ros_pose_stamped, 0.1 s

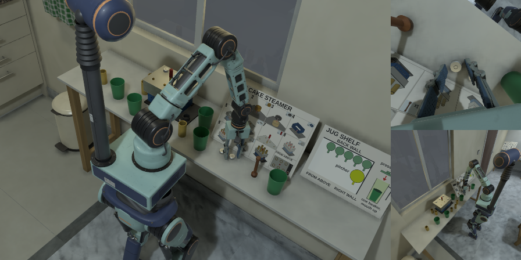R 421 -145 23, -1 0 -100, -69 73 1, 47. Base. Camera -721 -611 1308, 63 37 -69, 56 -83 6
pose: {position: {x: 0.4208, y: -0.1448, z: 0.0226}, orientation: {x: 0.370, y: -0.929, z: -0.002, w: 0.007}}
gripper: {position: 0.0469}
base: {forward: 0.0000, left: 0.0000, turn_left: 0.000}

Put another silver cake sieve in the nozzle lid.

pose: {position: {x: 0.4206, y: -0.1448, z: 0.0233}, orientation: {x: 0.370, y: -0.929, z: 0.000, w: 0.005}}
gripper: {position: 0.0474}
base: {forward: 0.0000, left: -0.0001, turn_left: 0.000}
